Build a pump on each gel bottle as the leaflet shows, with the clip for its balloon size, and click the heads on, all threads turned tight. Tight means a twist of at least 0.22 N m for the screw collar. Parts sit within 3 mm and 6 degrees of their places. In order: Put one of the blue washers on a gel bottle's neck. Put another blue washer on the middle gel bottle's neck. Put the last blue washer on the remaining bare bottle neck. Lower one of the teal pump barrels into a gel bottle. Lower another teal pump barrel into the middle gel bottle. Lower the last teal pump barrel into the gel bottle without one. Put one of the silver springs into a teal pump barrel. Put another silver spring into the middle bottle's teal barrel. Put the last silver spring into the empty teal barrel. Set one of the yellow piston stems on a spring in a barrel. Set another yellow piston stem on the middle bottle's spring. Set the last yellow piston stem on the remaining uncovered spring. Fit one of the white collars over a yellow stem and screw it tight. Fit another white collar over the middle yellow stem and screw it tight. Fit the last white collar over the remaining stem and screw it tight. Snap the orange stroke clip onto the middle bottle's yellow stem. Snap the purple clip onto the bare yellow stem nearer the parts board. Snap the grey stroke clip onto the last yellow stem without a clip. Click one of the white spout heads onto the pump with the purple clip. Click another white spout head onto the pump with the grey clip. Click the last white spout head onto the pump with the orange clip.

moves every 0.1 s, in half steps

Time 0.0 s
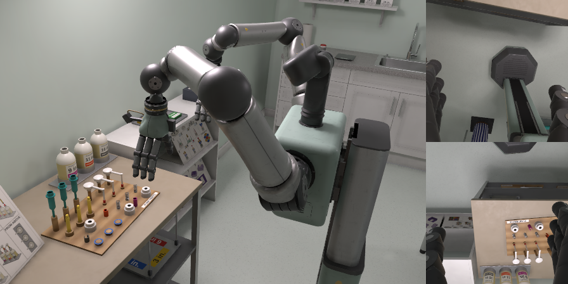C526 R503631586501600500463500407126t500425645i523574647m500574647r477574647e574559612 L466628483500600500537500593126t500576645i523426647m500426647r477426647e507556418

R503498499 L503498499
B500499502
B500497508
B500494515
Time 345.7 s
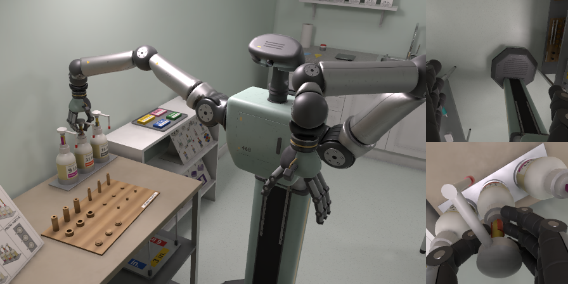C526 R362679640497600498425496434014t500484644i523513646m500515647r477513646e439592622 L552628440500600500418500557126t500576645i523426647m500426647r477426647e625556465

Rt500503499i500499500m500497499r500499500
hold
hold
hold
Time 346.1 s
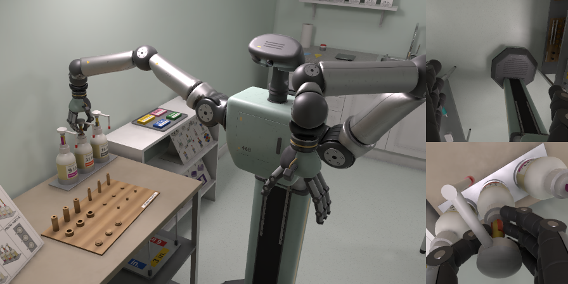C526 R362679640497600498425496434013t500485644i523513646m500515647r477513646e439592622 L552628440500600500418500557126t500576645i523426647m500426647r477426647e625556465

hold
hold
R503498499500512500500
R503498499500524500500t500501500m500498500
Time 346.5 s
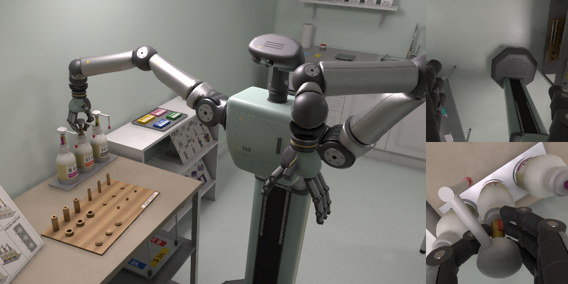C526 R362679640497600498421496439013t500485644i523513646m500515647r477513646e439592622 L552628440500600500418500557126t500576645i523426647m500426647r477426647e625556465

R504498500500518500500m500499500
R503498502500506500500t500499500m500501500
Ri500501500r500501500
Rt500499500i500502500m500501500r500502500
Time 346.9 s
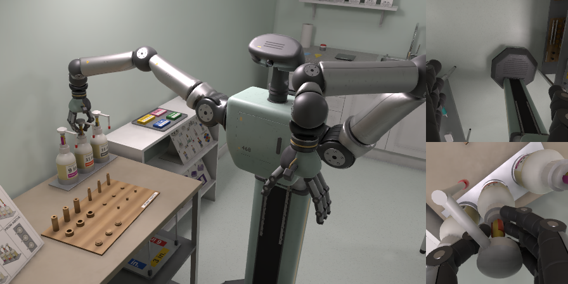C526 R362679640497600498418497443015t500484644i523513646m500516647r477513646e439593622 L552628440500600500418500557126t500576645i523426647m500426647r477426647e625556465

Rt500498500m500501500
Rt500497500i500504500m500503500r500504500
Rt500493500i500508500m500507500r500508500
Rt500490500i500511500m500509499r500511500
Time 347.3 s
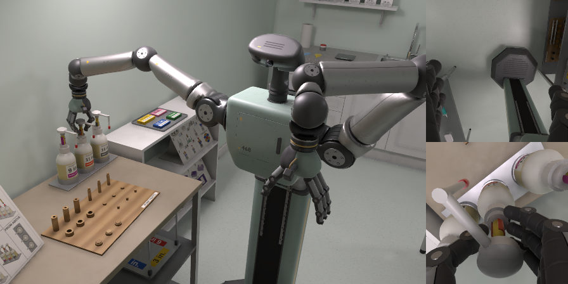C526 R362679640497600498418497443024t500479645i523519646m500521647r477519646e439593622 L552628440500600500418500557126t500576645i523426647m500426647r477426647e625556465

Rt500487500i500513500m500511499r500513500
Rt500487500i500513500m500512500r500513500
Rt500489500i500510500m500510500r500510500
hold
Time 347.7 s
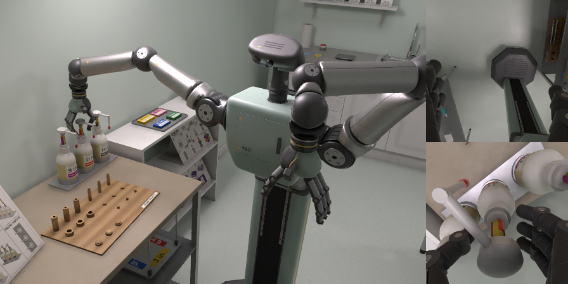C526 R362679640497600498418497443049t500466645i523533646m500533646r477533646e439593622 L552628440500600500418500557126t500576645i523426647m500426647r477426647e625556465

Ri500503500m500503500
R504494500
R504484500
R504468500
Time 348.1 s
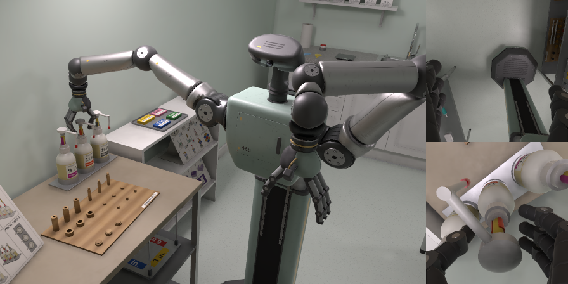C526 R362677640497600498418497443053t500464645i523534646m500535646r477534646e439592622 L552628440500600500418500557126t500576645i523426647m500426647r477426647e625556465

R503444499e499470474
R503422499
R506420497
R508430491t500498500i500502500m500502500r500502500
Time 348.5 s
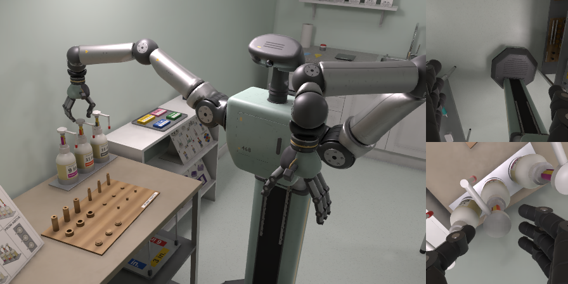C526 R362662639497600498418496443053t500464645i523534646m500535646r477534646e440585617 L552628439500600500418500557126t500576645i523426647m500426647r477426647e625556465

R515440467t500495500i500506500m500505500r500506500
R523450437t500491500i500509500m500508500r500509500
R530466413t500489500i500511500m500511500r500511500
R534484402t500488500i500511500m500512500r500512500
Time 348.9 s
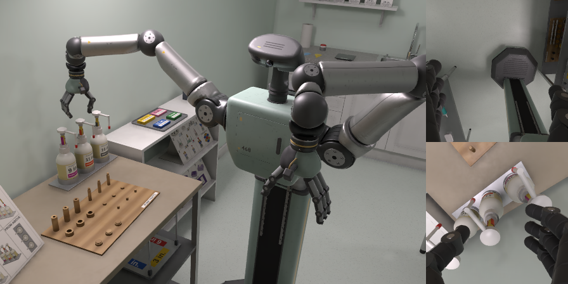C526 R366653627497600498418496443068t500456645i523543646m500542646r477543646e446576615 L552628440500600500418500557126t500576645i523426647m500426647r477426647e624556465

R535496397t500489500i500510500m500511500r500511500
R535504397498500499500i500507500r500507500
R530506406
R526502416m500501500
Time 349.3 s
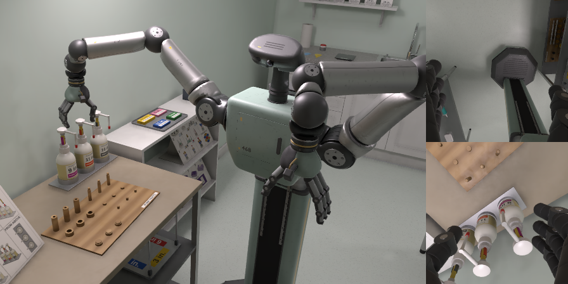C526 R373654602497600498418497443088t500446645i523552647m500553647r477553647e450573618 L552628440500600500418500557126t500576645i523426647m500426647r477426647e624556465

R519498439
R513496461
R507498483
hold
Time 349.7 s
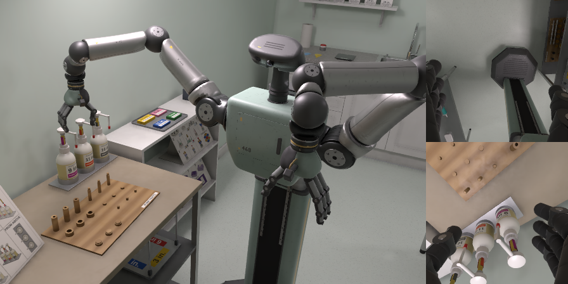C526 R375654595497600498418497444089t500446645i523553647m500553647r477553647e450573618 L552628440500600500418500557126t500576645i523426647m500426647r477426647e624556465

hold
hold
hold
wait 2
R504498500
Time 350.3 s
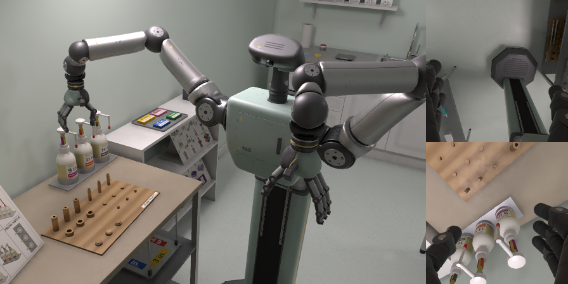C526 R375654595497600498418497443089t500446645i523553647m500553647r477553647e450573618 L552628440500600500418500557126t500576645i523426647m500426647r477426647e624556465

Re501494494
hold
hold
hold
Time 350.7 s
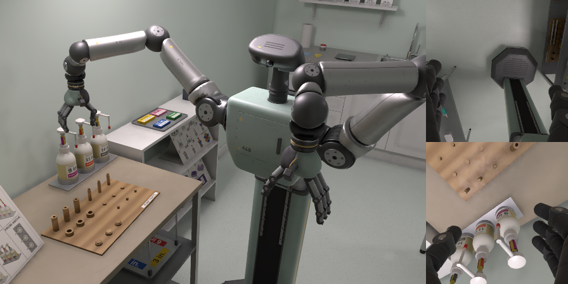C526 R375654595497600498418497443089t500446645i523553647m500553647r477553647e450572617 L552628440500600500418500557126t500576645i523426647m500426647r477426647e624556465

hold
hold
hold
hold
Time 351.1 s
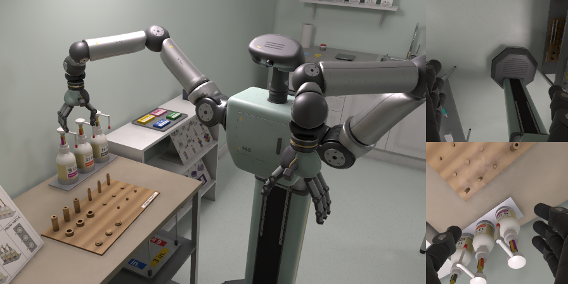C526 R375654595497600498418497443089t500446645i523553647m500553647r477553647e450572617 L552628440500600500418500557126t500576645i523426647m500426647r477426647e624556465

done
